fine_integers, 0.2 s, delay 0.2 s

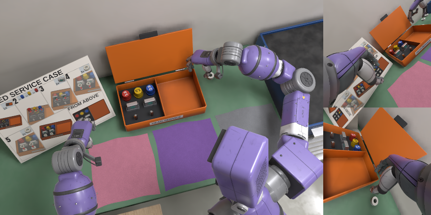R 573 -237 121, 1 0 -100, 95 31 1, 49, tips 15 15 124, 24 79 126, 7 79 125, -10 40 66. L 590 258 203, 13 -12 -98, -75 64 -18, 37, tips 15 -20 124, 21 -73 126, 4 -73 125, -12 -73 121. Base. Camera 114 297 1300, 33 -25 -91, -64 -77 -3
57281,-23684,12107,18355,25367,146,4942,1538,1460,12411,2404,7904,12564,668,7899,12510,-992,3993,6609,58992,25801,20267,-12838,27780,-2470,3732,1546,-2029,12445,2133,-7267,12560,363,-7256,12519,-1249,-7344,12127,0,0,0

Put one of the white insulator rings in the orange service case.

56388,-30061,9265,16194,26928,-26,4927,1542,1453,12411,2402,7909,12562,666,7905,12506,-991,3993,6619,58994,25795,20266,-12842,27783,-2463,3716,1518,-1996,12444,2130,-7262,12558,365,-7258,12515,-1247,-7346,12124,-13,-13,0
